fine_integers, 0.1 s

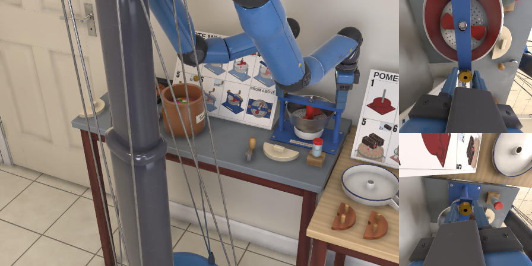R 587 -134 166, -1 0 -100, -75 -66 0, 37. L 508 43 165, 0 0 -100, -98 -18 0, 37. Base. Camera -722 -1023 1087, 52 65 -56, 77 -64 -3
58711,-13394,16600,-28653,12862,107,3691,50808,4305,16519,-24126,20081,27,3684,0,0,0

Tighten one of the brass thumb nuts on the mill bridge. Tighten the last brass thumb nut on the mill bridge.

58745,-13370,16582,-30895,5793,97,3691,50831,4298,16584,-28159,13883,41,3684,-9,-12,-1
